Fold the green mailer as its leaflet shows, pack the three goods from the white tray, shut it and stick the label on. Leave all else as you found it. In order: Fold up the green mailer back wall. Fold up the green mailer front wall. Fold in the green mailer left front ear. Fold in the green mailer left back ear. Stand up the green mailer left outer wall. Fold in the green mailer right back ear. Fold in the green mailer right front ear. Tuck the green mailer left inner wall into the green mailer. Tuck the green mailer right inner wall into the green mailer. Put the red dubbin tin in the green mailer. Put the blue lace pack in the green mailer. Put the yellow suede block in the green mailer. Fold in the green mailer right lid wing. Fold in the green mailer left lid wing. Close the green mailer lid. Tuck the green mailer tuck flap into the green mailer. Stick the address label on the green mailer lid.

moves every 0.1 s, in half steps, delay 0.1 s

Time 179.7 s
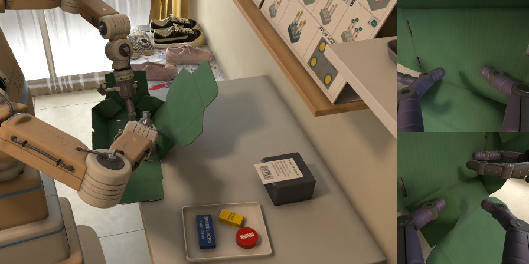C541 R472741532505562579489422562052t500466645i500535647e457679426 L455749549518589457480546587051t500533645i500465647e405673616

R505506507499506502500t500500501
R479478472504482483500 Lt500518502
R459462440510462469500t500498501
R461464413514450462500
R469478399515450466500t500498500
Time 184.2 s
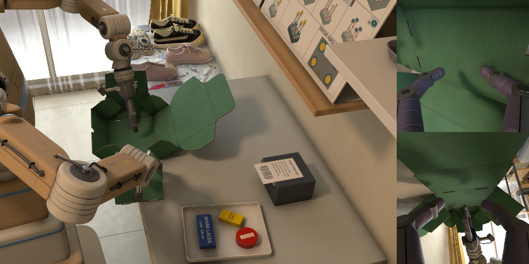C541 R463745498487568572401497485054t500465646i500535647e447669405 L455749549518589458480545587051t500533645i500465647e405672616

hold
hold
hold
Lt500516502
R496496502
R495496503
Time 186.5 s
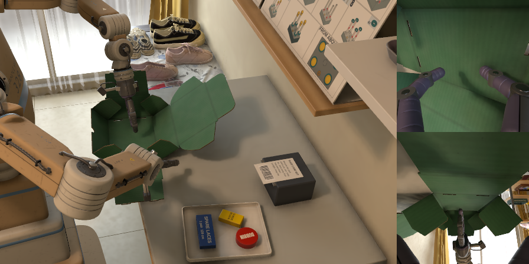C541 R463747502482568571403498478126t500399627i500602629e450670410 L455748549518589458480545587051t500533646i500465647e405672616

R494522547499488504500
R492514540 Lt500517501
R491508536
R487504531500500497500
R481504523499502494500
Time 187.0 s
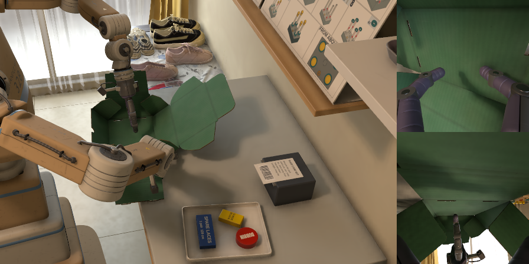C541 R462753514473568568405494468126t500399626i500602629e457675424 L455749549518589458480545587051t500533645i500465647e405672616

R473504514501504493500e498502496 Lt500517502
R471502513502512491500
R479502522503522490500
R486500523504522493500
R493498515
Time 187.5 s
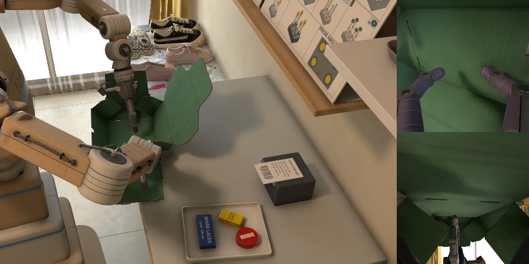C541 R458755518486569571402501479126t500399626i500602629e455678421 L455749549518589458480545587051t500533645i500465647e405673616

hold
Rt500499500
hold
R499496507498502499500
R498490506503502500500t500506505
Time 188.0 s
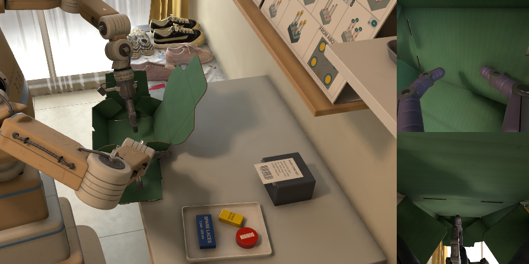C541 R457755519487568572402501481126t500397626i500603628e455678421 L455749549518589458480545587052t500534645i500465647e405673616

R500480503512502505500
R502470501519504508500
R503464500522504508500t500505504 Lt500516503
R501464498522504508500t500503502i500496503
R501466498521504509500t500506504i500489508
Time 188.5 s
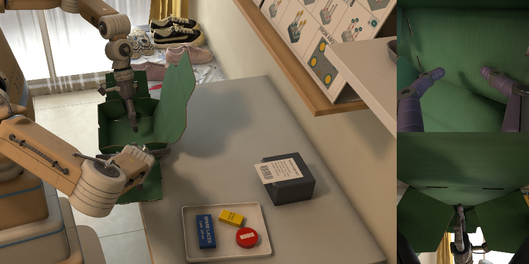C541 R458748518486556581401498484126t500404631i500602629e452679416 L455749549518589458480545587051t500533645i500465647e405673616

R503468497521504509500t500509506i500483512
R501468496521502509500t500509505
R500474497516502506500t500510506i500487508
Rt500511507i500487506 Lt500516502
Rt500514508i500484506
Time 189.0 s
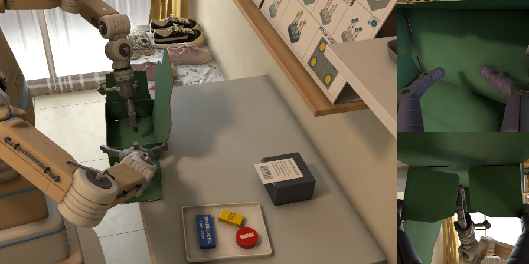C541 R458742518484543589401494485126t500414637i500588639e449680412 L455748549518589458480545587051t500533646i500465647e405672616

Ri500484506
Rt500510505i500485506
hold
Ri500487505
Rt500508504i500486506
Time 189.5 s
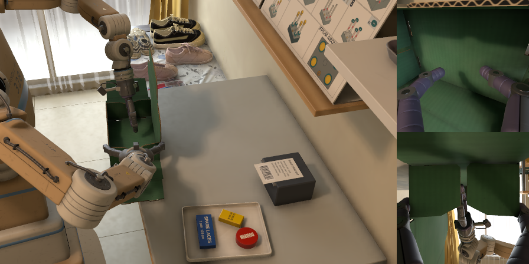C541 R458742517485543589401495486126t500421643i500582641e448680411 L455749549518589458480545587051t500533646i500465647e405672616

Rt500509504i500485506
Lt500516501
Rt500509503i500485506
Rt500509503i500484506
Rt500507503i500487505 L494512501
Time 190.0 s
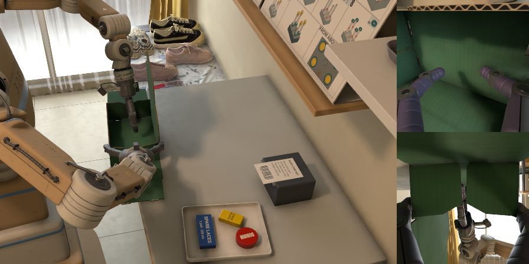C541 R458742517485543589401495486126t500424644i500580642e448680411 L455749549518589458480545587051t500533645i500465647e405673616

R499502504t500502501i500495502 L494492501
R497506503t500499500i500501500 L493466502
R497506503499500502500 L494428508
R496504499 L491396514t500502501
L489378519t500491500
R496500499i500497501 L486380523t500488499e492426522
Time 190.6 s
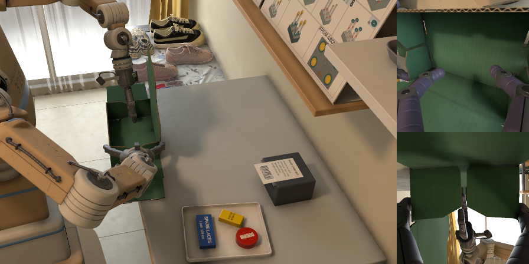C541 R459743518485543589401494486126t500421643i500583640e449681412 L454734550518588457480546586066t500548647i500465647e404663620

Rt500502500 L487404531496500499500t500489499e480440530
Rt500503501i500496501 L485434543490500500500e468468541
Rt500503501 L479466569483502499500e449504567
Rt500503501 L475482596476502498500
Rt500499500i500504499 L469494615470502496500
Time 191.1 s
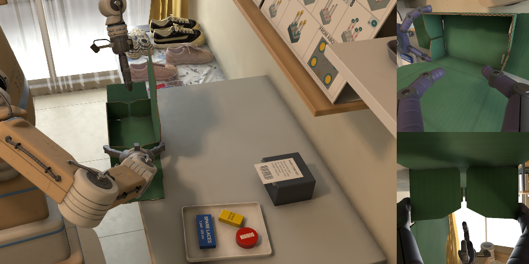C541 R459743518484543589401494486126t500421643i500582640e449681412 L450716562519584450481554582053t500535646i500465647e392657635

L470496618468502497500
Rt500498500i500504499 L471498616468502497500
L470498618467500496500
L470500608468500497500
L470506595469498500500
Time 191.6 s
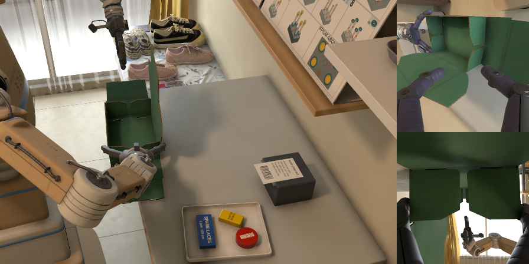C541 R458743518485543589401494486126t500418642i500588638e448681412 L443715591521566428484575564053t500535646i500465647e371664649

Rt500501500 L464526571464492509500
Ri500499500 L457550545458482520500
L447572526452476530500
L438588519445470535500
Ri500498501 L443586510449472533500
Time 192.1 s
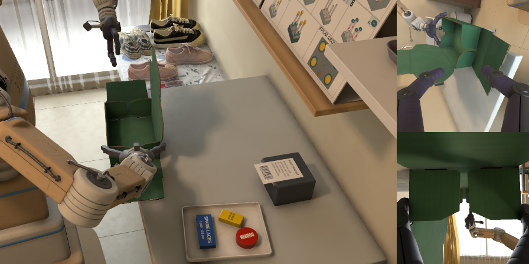C541 R458743518485543589401494486126t500418642i500588638e449681412 L433726606525539411465589530053t500535646i500465647e362677650

L451580496454474530500
L471570463470482524500
L487560437483488517500
L498536446492494509500
L498514475497496503500
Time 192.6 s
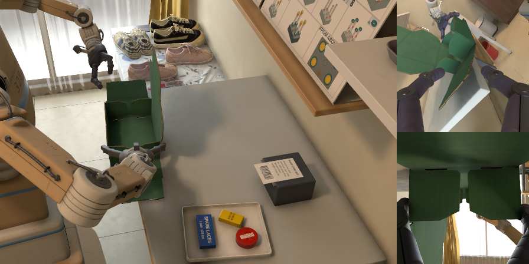C541 R458743518485543589401494486126t500418642i500588638e449681412 L425744599534519408444583496053t500535646i500465647e356693646

hold
hold
hold
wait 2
R498498496
hold
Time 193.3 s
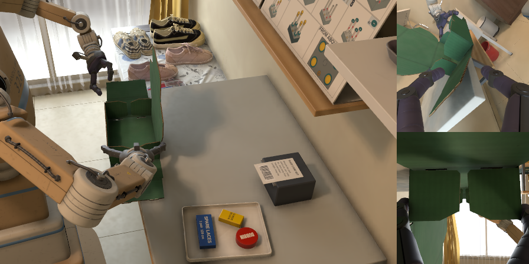C541 R458743518485543589401494486126t500418642i500588638e449681412 L425745598535519408444582495053t500535646i500465647e355694645

hold
hold
L524490486509512479500
L551484470520524457500
L566478458524530450500
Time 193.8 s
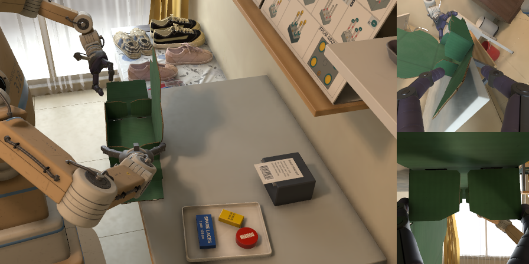C541 R458743518485543589401494486126t500418642i500588638e448681411 L430744595531520407456590505053t500535646i500465647e362692644

L560482453520526457500
L556482448518522463500
L549486444513518469500
L543484439512514476500
L537484434511510483500
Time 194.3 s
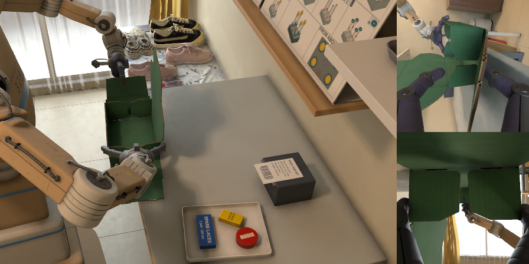C541 R458743518485543589401494486126t500418641i500588638e448681411 L444741582519525405488597523053t500535646i500465647e379688638

L529482431512506486500
L522482433513504490500
L511484452525502495500e510478503
L503488471538500498500
L498494480547498500500
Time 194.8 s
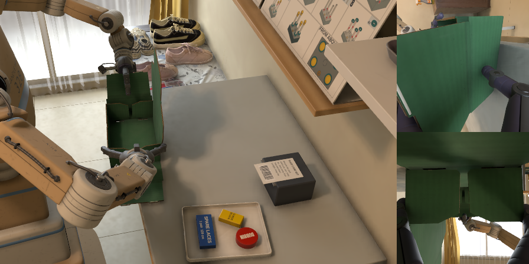C541 R459743517485543589401494486126t500417641i500588637e448680411 L449737569518542411496591542055t500537646i500465647e382684637

L497498482547496500500t500498499i500501500
L496500483547496500500
L496500483547496500500t500497500
L497498485548496498500t500498500
L497498485548494498500
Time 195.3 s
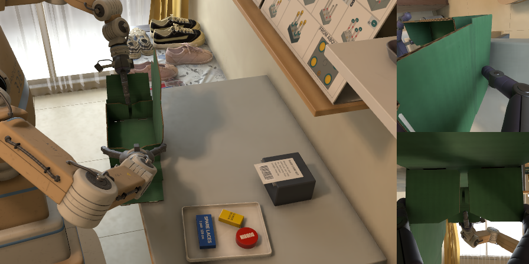C541 R459743517485543589401494486126t500417641i500588637e448680411 L449739566521575437494566575053t500535646i500466647e388675637

L496502486547492500500t500498500
L499504486548492501500
L500506487548492501500
L499508489548492501500
L498510490547490503500t500501500e563454409
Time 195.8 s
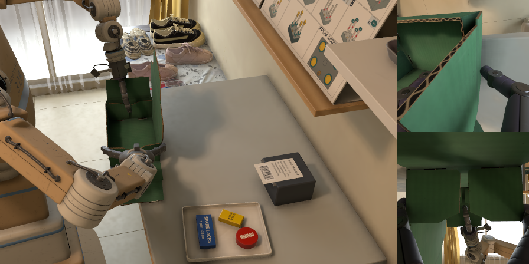C541 R459743517484543589401494486126t500417641i500588637e448680411 L450741563523593473489530595051t500534646i500466647e401666624

L499510492546490504500e559446398
L500514497534492503500
L498520499520496501500t500501500
L496524502510498500500
L497524503507498501500e508506478
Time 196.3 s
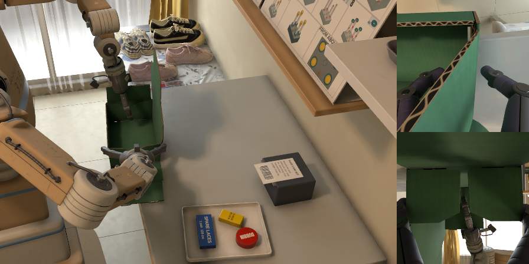C541 R459743517485543589401494486126t500417641i500588637e448680412 L450745562522598498483505598053t500535646i500466647e410660607

L497518503e506502484
hold
hold
hold
hold
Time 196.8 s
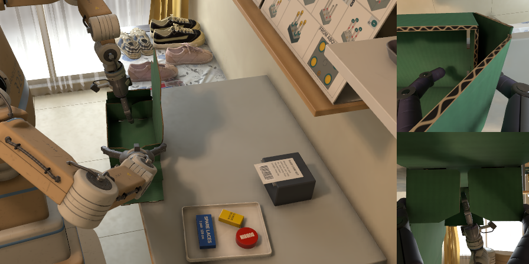C541 R459743517485543589401494486126t500417641i500588638e448680412 L450747563522598501483503598053t500535646i500466647e411660605

Lt500495500i500505500
L495500503
L495500506t500495500i500505500
L496500507t500495500i500505500
L496500507t500495500i500505500
L496500507t500501500i500505500
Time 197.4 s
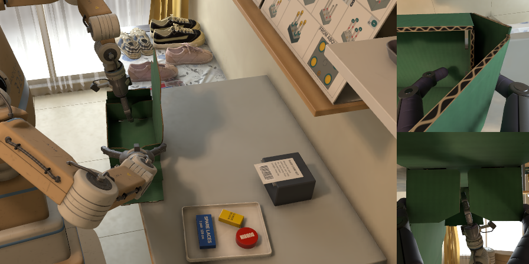C541 R459743517485543589401494486126t500417641i500588638e448680411 L450747563522598501483503598041t500529646i500472647e410660606

L496500507t500501500i500505500
L495502509i500505500
L495502509i500505500
L495500509i500505500
L495500509i500505500
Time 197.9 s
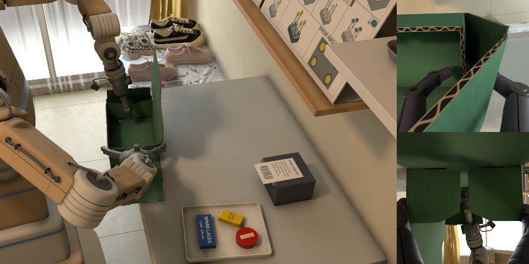C541 R459743517485543589401494486126t500417641i500588638e448680411 L450748565522598500483503598034t500529646i500479647e410660608

L495500509i500505500
L494500508i500505500
L495500506i500505500
L496500507i500505500
Li500505500
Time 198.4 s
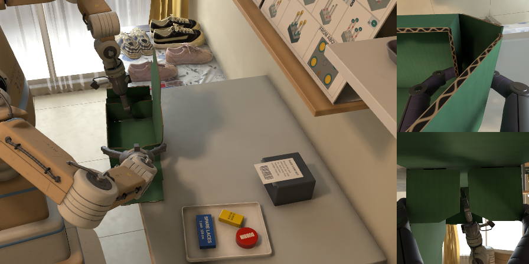C541 R459743517485543589401494486126t500417641i500588638e448680411 L450748567522598500483503598027t500529646i500486647e409660609

Li500505500
Li500505500
Lt500497499i500505498
Lt500487496i500518491
Lt500476492i500532480
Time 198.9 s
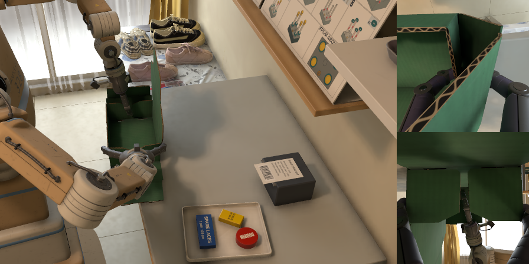C541 R459743517484543589401494486126t500417641i500588638e448680412 L450748567522598500483504598016t500525645i500493646e409660610

L496500505500500500500t500471487i500538471
Li500533474
Lt500473487i500534474
hold
hold
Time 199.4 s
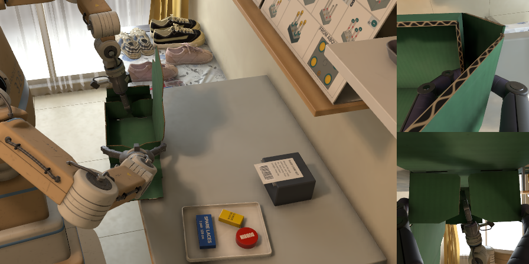C541 R458743517484543589401494486126t500418641i500588638e448680412 L449748567521598501483503598005t500521644i500499643e409660609

Lt500473487
Rt500501501i500499501
L497502500
hold
hold
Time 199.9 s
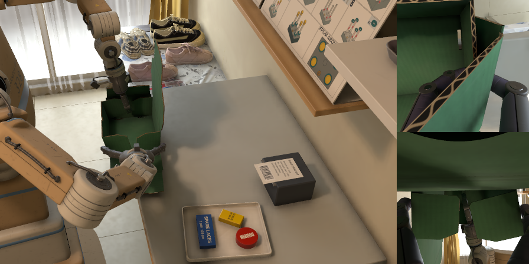C541 R458743517485543589401494486126t500418642i500589637e448680412 L449748567521598501483503598003t500521644i500501643e409660609

L496500502t500475488i500528478
L497498503496502499500t500488496i500514492
Ri500497501 L496496505491502498500t500501500i500499500
L495496509487502497500t500503500i500497500
L494494511484504497500t500504500i500495500
Rt500501500 L494494511484504497500t500514501i500476502
